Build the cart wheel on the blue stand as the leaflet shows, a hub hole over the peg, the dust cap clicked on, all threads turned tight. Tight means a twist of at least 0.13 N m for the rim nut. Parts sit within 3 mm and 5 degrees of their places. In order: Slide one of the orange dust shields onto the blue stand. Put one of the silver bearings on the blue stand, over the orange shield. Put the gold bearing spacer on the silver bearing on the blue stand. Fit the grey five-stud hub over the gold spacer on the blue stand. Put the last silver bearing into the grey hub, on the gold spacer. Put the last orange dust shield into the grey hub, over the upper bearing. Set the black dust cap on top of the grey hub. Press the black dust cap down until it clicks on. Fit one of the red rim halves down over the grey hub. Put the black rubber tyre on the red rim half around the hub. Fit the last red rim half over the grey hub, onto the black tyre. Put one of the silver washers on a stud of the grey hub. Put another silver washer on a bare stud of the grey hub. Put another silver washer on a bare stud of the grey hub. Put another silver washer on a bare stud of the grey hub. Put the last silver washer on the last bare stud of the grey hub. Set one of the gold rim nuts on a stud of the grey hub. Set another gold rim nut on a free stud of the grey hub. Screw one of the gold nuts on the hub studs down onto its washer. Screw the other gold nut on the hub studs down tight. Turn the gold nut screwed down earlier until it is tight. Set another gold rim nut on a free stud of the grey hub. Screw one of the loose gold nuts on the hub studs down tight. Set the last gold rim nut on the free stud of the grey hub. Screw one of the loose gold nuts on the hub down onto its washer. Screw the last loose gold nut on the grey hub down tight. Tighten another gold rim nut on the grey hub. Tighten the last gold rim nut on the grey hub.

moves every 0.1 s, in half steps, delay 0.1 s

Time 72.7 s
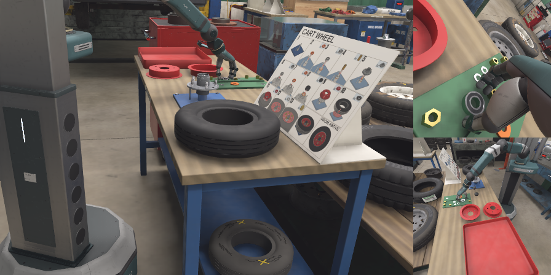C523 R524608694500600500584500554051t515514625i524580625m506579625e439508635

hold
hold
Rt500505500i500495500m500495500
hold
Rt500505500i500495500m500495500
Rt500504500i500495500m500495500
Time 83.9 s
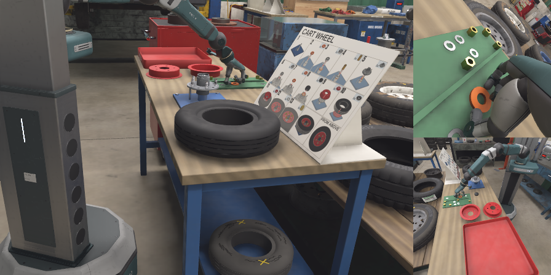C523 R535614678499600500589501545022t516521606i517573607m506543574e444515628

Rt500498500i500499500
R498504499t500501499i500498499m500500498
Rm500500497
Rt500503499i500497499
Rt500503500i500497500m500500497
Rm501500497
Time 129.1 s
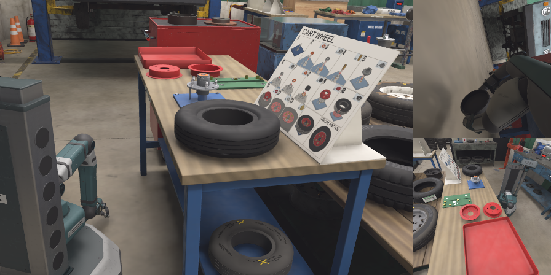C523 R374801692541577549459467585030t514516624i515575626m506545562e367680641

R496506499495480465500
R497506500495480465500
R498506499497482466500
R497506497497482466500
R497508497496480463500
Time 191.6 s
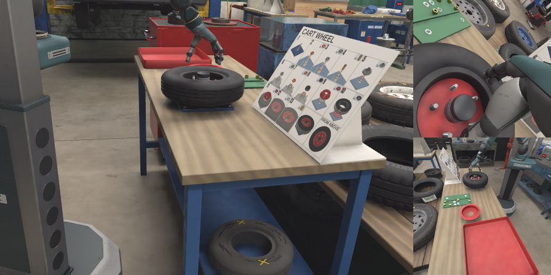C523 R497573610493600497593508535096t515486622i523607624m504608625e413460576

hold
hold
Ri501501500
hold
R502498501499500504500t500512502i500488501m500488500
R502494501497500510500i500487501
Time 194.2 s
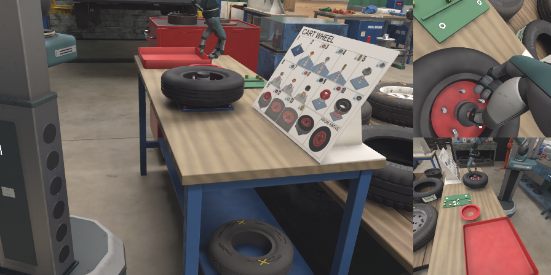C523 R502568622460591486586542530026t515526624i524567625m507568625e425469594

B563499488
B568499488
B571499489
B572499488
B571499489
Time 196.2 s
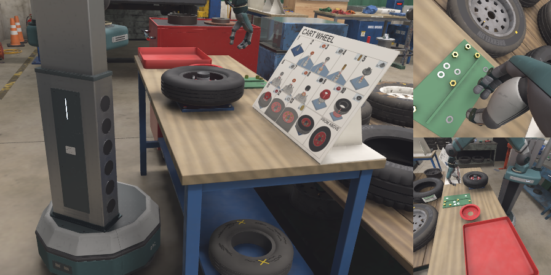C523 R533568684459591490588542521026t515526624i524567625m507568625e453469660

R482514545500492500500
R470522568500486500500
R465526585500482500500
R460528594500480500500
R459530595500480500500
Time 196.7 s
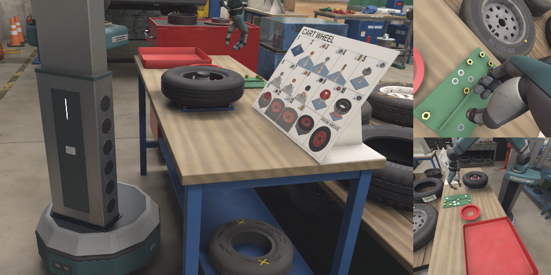C523 R527572698460591486585542531026t515526624i524567625m507568625e451470668

R457530597500480500500
R457528597500480500500
R459528595500482500500
R459528595500482500500
R462526591500482500500
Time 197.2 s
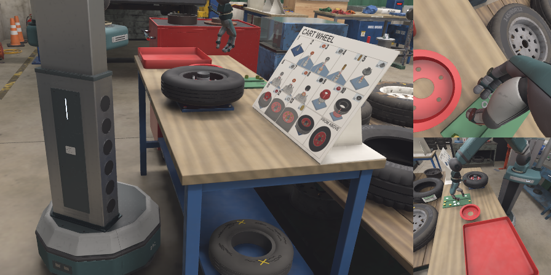C523 R517580722463591479579542545026t515526624i524567625m507568625e449475681

R464526582500484500500
R472520563500488500500
R480512543501492498500
R489506522
hold
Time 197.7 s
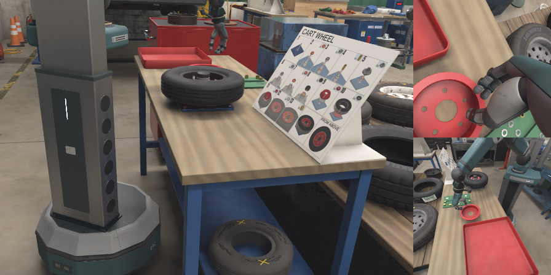C523 R510585738466591475573542554026t515526624i524567625m507568625e448479688

hold
hold
R512516510
R528536520
R538556529
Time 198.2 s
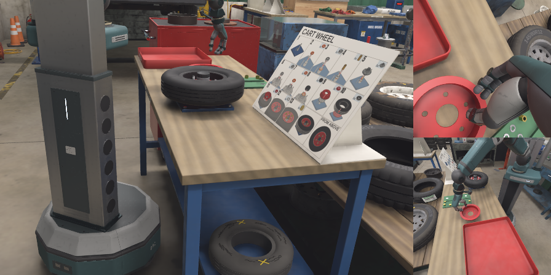C523 R511587740466591475573542554026t515526624i524567625m507568625e448480689

R542562531
R529560524500500500500
R516556513
R498550499
R488544490
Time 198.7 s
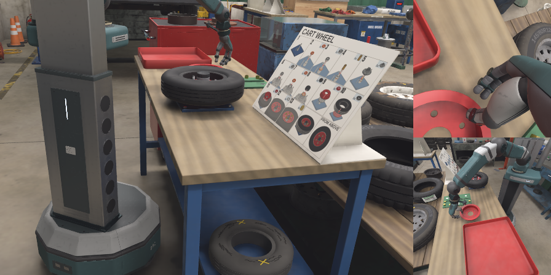C523 R518603745466590475573543554026t515526624i524567625m507568625e455500694

R484536487
R488528490
R494514495
hold
hold
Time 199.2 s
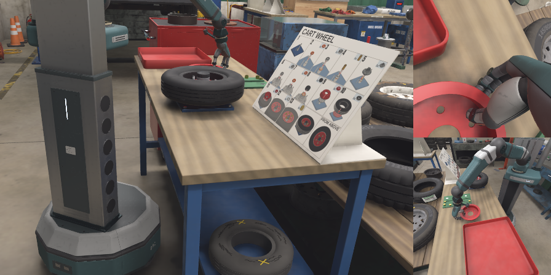C523 R516609743466591475573542554026t515526624i524567625m507568625e455500694

hold
R500502500t500504500i500496500m500495500
hold
R500502500t500504500i500495500m500495500
R499502502t500504500i500495500m500495500
Ri500495500m500495500
R500502500t500503500i500495500m500495500
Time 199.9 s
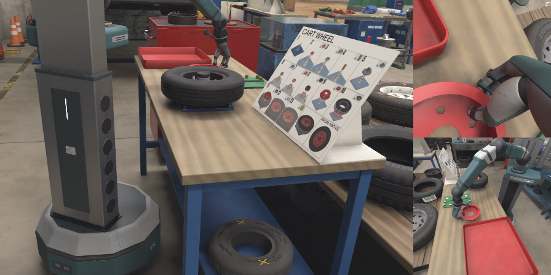C523 R516610743466591475573542554015t515531624i524561625m507561625e455501694

R500502500t500504500i500495500m500495500
R500504500i500495500m500495500
Rt500504500i500495500m500495500
Rt500504500i500495500
R498502499t500504500i500500499m499500500
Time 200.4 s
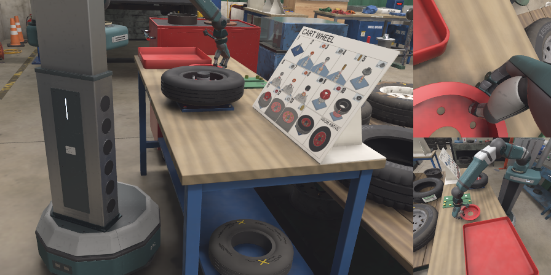C523 R516610744466591475573542554004t516536624i524555626m507555626e456501694

Rt500504499i499496499m499496499
Rt501516494i498491496m499491495
Rt503526488i496485494m499485492
Rt503529485i496484492m498484490
Ri496485493m497484491
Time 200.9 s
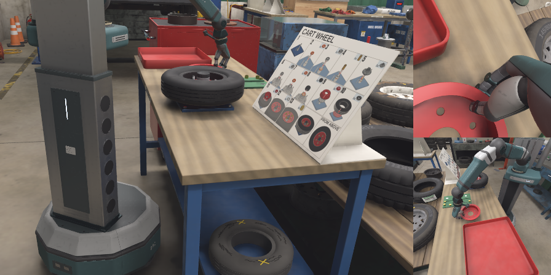C523 R516610743466591475573542554000t516538624i524551625m509553625e455501694

Ri496487494
hold
Ri497487494
hold
hold
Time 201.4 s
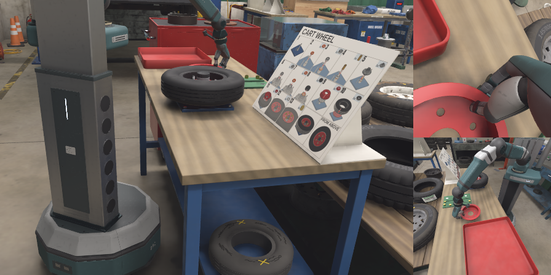C523 R516611743467591476573541554000t515538624i522551625m508553625e455501694

hold
hold
R498498499
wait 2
R498478499
R498456499
R500434500
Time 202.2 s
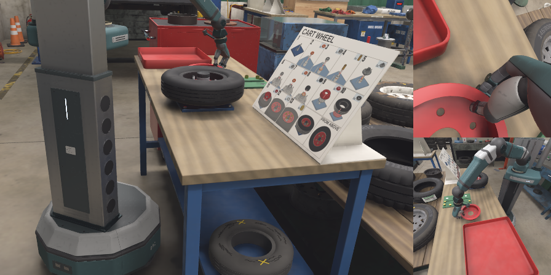C523 R515609743467591476573541554000t515538624i522551625m509554625e455500694

R500424497t504530486i498488495m496483490
R503426484497504503500
R502436463497508503500
R499448435499516504500
R498454411498522506500
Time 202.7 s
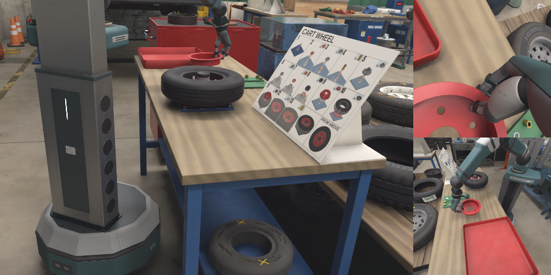C523 R515592736466592479577540550000t516538624i522552625m507553625e452484688

R498458398498524506500
R499460393498524506500
R498464392499526504500
R498468392499528504500
R498470392501530506500
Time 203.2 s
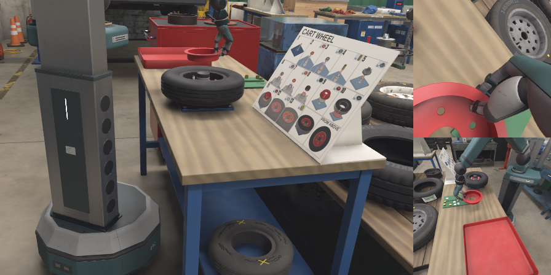C523 R514583710462592488586540532000t516538624i522552625m507553625e448469674

R499470391499530507500
R499470391499530507500
R497472389501530506500
R497474389501530506500
R497476389501532506500
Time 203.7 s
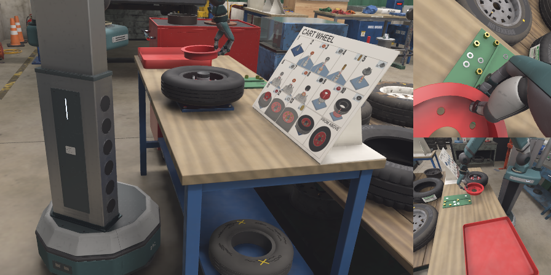C523 R513577683459591501591541509000t516538624i522552625m507553625e444460660

R499478391501532506500
R497478389501534506500
R499478388501534506500t502529486
R497480387501534506500
R496482388502534504500
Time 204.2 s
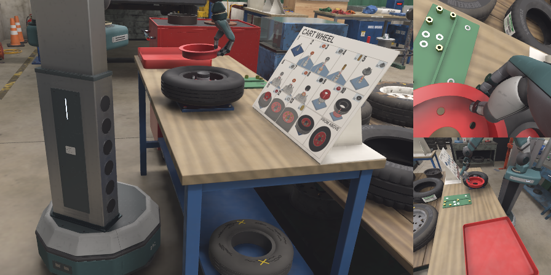C523 R512573656461591514589541482000t515538624i522552625m507554625e440455647

R496484388502536504500
R496486388502534504500
R497486387503534505500
R497488387503534505500
R497492387503536505500
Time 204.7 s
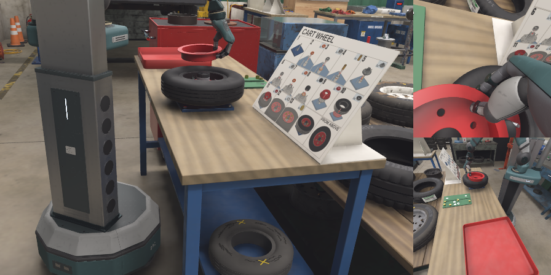C523 R511571631466590526581542459000t515538624i522551625m507554625e437454638

R496496388502534504500
R496498391503534503500
R496500394503532503500
R494504400503530503500
R496504419503524503500
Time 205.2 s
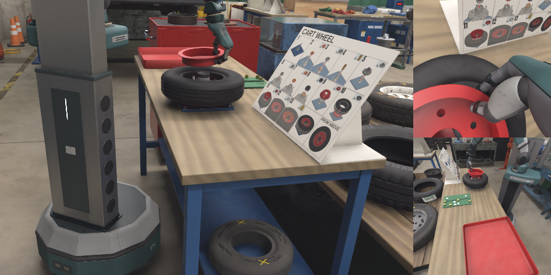C523 R510571602477590537564543436000t515538624i522551625m507554625e437456625

R499502445502516504500
R501500473502508504500
hold
R500496500
R500494503502500504500
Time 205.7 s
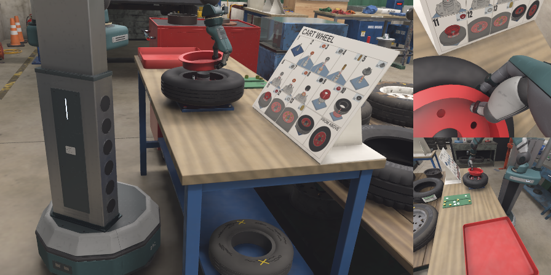C523 R510572594480590539559543432000t514538624i522551625m507554625e438458621

R500494503503500505500
hold
R502496504503500505500i499489495
hold
hold
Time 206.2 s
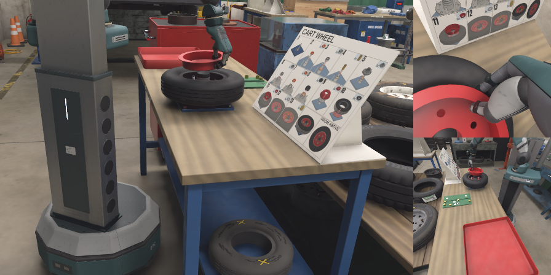C523 R510572594479589540558544432000t514538624i524551625m507554625e438458621

Ri497492496
hold
R501494506
R501494508505500504500
Rt504529486i498490496
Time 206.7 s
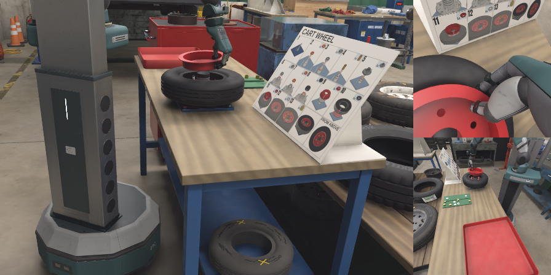C523 R509572594479589540558545432000t514538624i523552625m507554625e438458621

hold
R502496504
hold
R502500504503502503500
R500518500504506501500
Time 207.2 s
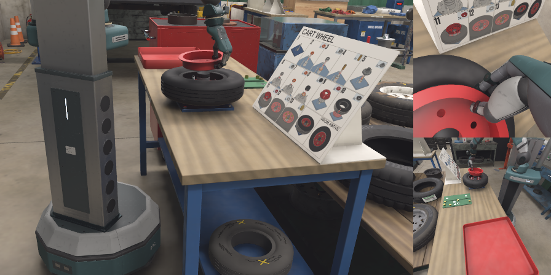C523 R510572595479589540558545432000t515538624i525551625m507554625e439458621

R500538497504508501500
R501546498504506501500
R503542503
R502532504
R500524503
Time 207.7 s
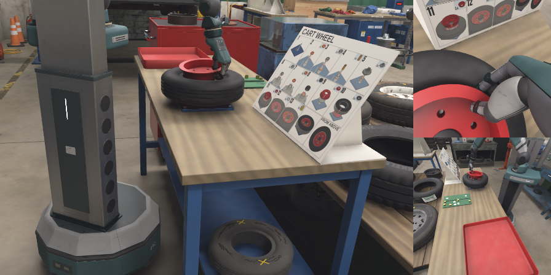C523 R510583594481589541556544430000t515537624i525551625m507553625e443463619

R499516504
hold
hold
hold
R501496498503500503500t505531486i497492497
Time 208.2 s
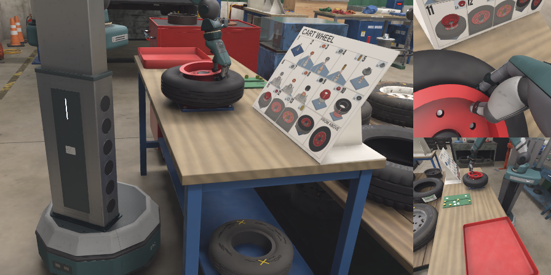C523 R510584594482590540557543430000t515537624i524550625m507552625e443463619

hold
hold
hold
R500496497503500503500
hold
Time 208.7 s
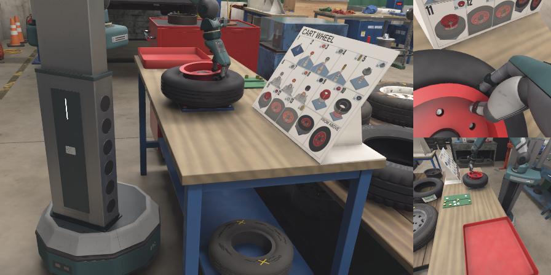C523 R510583593483590540557542430000t515537624i524551625m507552625e443463619

hold
hold
R504502501502500501500t503528487m498487492
R505506504t501513495i499496498m499494497
R505512509503502505500t500499500i500501500m500501500
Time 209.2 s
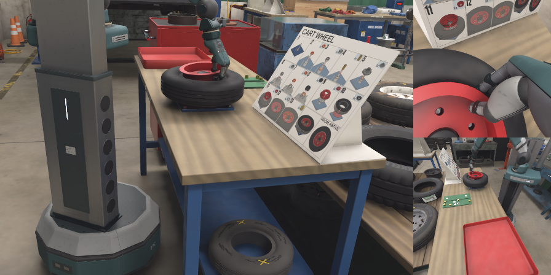C523 R509584593484591539558541429000t516536624i524551625m508551625e442462619

R506514512506502508500t500498500i500503500m499504500
Rt500497500i500506501m500507501
Rt500490499i500515500m500517501
Rt500489499i500514500m501521503
Rt500494500m501526504
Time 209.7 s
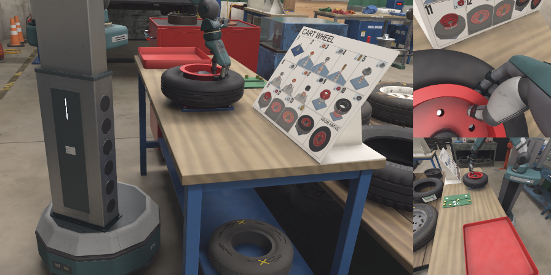C523 R510584594482590541556543430015t516526624i523561625m506551620e443463619

Rt500499501i500507501m500527506
Rt500502500i500507501m499529506
Rm499530507
R504506498502502504500i501506501m499532507
R508490494m499533507
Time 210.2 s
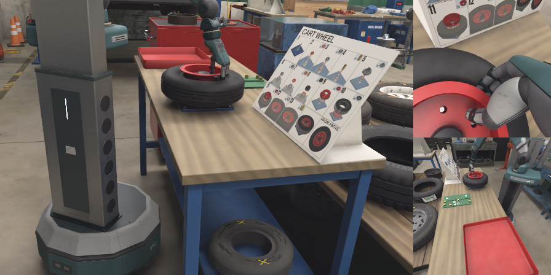C523 R509583595482590541557543430021t516526624i523566625m506557620e443463619

R511468493m499533506
R512446492i500499500m499532504
R502446501i500497499m500522501
R488456518500498500500m501505500
R487474523500496500500i500498500m501482500
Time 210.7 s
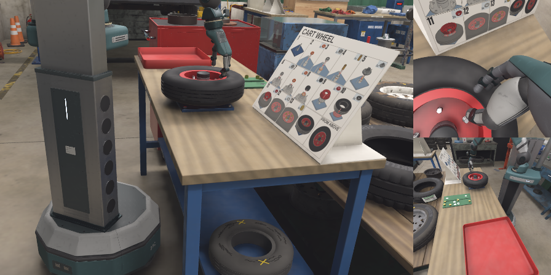C523 R510574594482589542555544429040t516526624i524568625m505592627e439459620

R493490512m501477498
Rm501480498
hold
hold
hold
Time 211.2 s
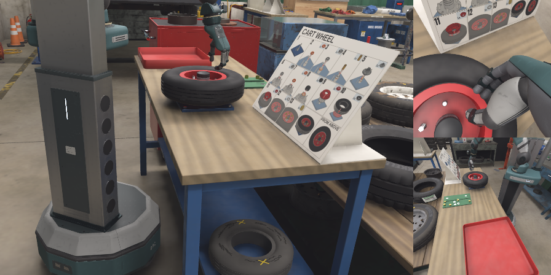C523 R508571597481589541556544430027t516526624i524567626m507568625e437457623

R501500498
R501500496
R499500494
hold
hold
hold
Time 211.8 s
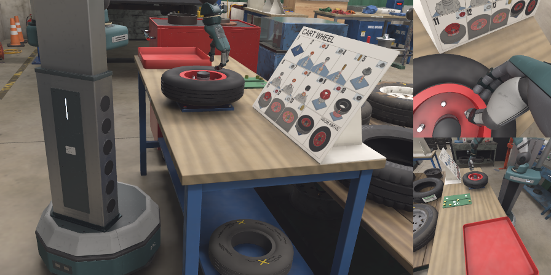C523 R508571596481589541556544430027t516526624i524567626m507568625e437457622

hold
Rt499496501i499507501m499495497
Rt499484502i497520502m498483484
Rt500473501i494531500m499478468
Rt501471499i494528498m500481459
Rt501476497i494520496m501491469
Rt500485497m501499482
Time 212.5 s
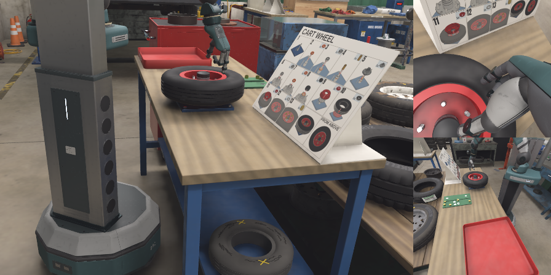C523 R508571596481589541556544430062t516495625i517602625m506543583e437457622

Rm500500492
Rm500501495
Rt500499500
R501498506t500513502i500494502
R504488524497492497500t500517500i500489502
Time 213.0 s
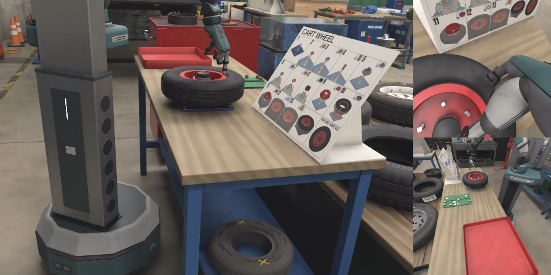C523 R508571596481589541556544430070t515490623i515605624m506544574e437457622

R508480548495480493500t500515499i500488502
R510476573492470491500t500510494i500489498
R512480587492466488500t500511487i499491493
R514488594492464488500t501511485i500490487
R513496595492462488500t501511488i501489484
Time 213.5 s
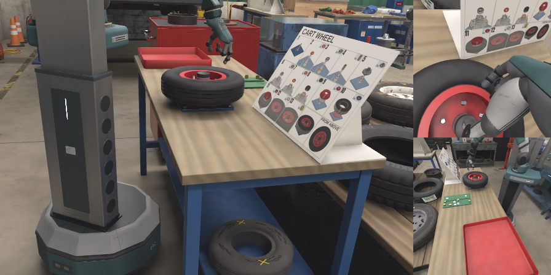C523 R511567611480593532573536442039t516511616i515586622m506544574e434453629

R514506597490462487500t501510493i501490488
R514512597491464485500i501490494
R513520598491464485500i499500501
R511526597491462485500t501509498i501495498m500500498
R511534597491462485500t500500501i501497499m500499500
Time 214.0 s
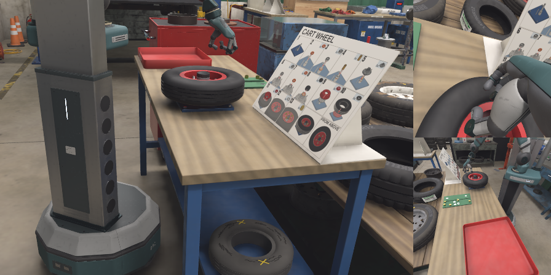C523 R514571636484597516593521471020t517524606i516574609m506544574e434451640

R513540598491464485500t500499501m500500501
R512550600493464487500t499497501i500498500m500500501
R512558600493464484500t500506498i501492498m500500498
R511568597493466484500t500499499i500499500m501500500
R509578590494468485500t501499500i500501501
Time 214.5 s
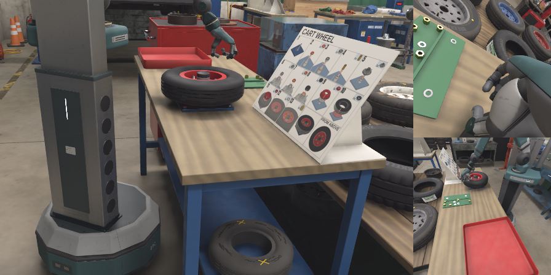C523 R518584660493600504600506502013t517527606i518566606m506543573e443457649

R508586579496474486500t500497501m500500501
R508586563496478489500
R504572542498486493500
R501550524499492494500
R500526510
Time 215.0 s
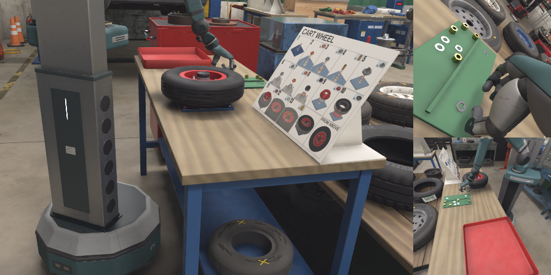C523 R520602673500600500598500518017t517524607i517570608m506543574e454469657

hold
hold
R500504500
R500526500
R501548498
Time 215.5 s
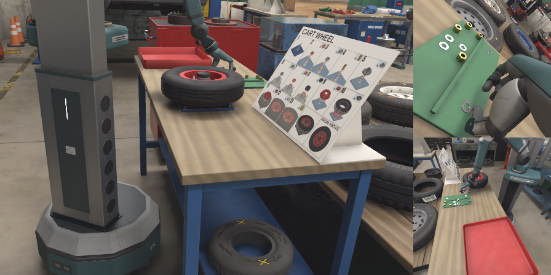C523 R520605673502600500598498519017t517524607i517570608m506543574e456472658

R501552498
R501540498
R498522499
hold
R500504500
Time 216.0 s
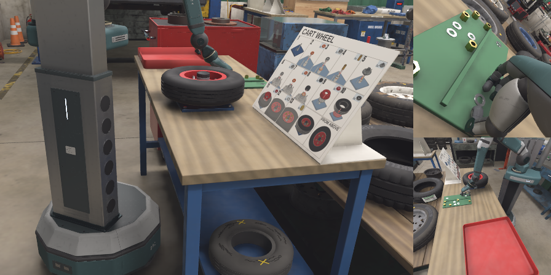C523 R520614673502600500598498518017t517524606i517570607m506543574e461480658

Rt500499500
Rt500505500i500495500
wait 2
Ri501495500
hold
Rt501501501i501496501
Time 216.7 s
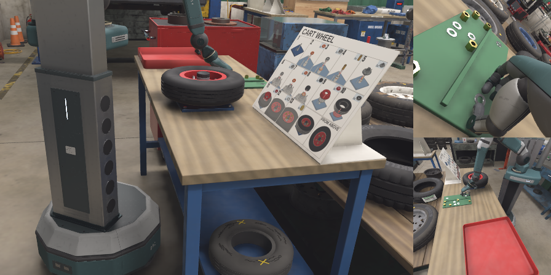C523 R520614673502600500598498518010t517529606i518564607m506543574e461480658

Rt501502501i500496501
Rt501503501i500496501
Rt500499500i499500500
Rt500502499i500498499m500500499
Rt500502498i500498498m500500497
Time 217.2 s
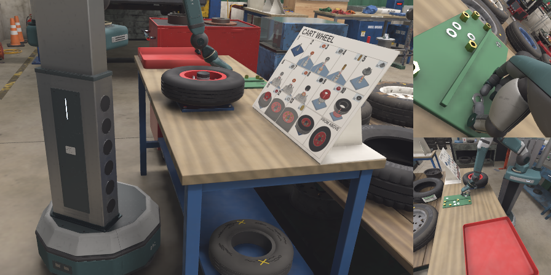C523 R520614673502600500598498518007t517530606i518560608m506543574e461480659

Rt501504499i501497499
Ri501496499m500500497
Rm500500497
hold
R500500500m500500497
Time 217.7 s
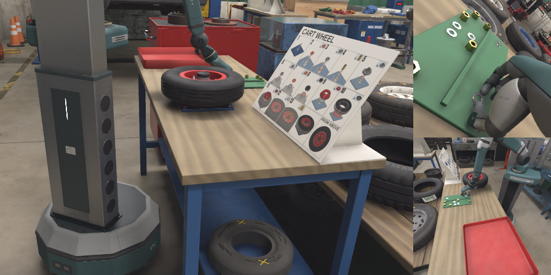C523 R520614673502600500598498518006t518531606i518561608m506543569e461480658

R500482500
R500458500m500500497
R500428497500502500500
R496410492
R494398479500506500500t499502498m500501498
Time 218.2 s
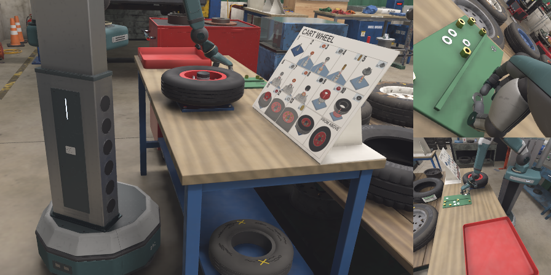C523 R520606673502600500598498518006t518531607i518561608m506544566e457473658

R489394466500508500500
R483398445503514500500
R477410427503518500500
R471430409504524498500
R467450395504528498500
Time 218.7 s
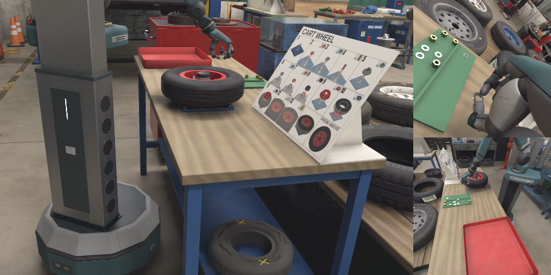C523 R517581663503600502600497509006t518531607i518561609m506544564e439455650

R464470388504530498500
R464486383503532497500
R462504382503532497500
R464520386503532497500
R472532405503528497500
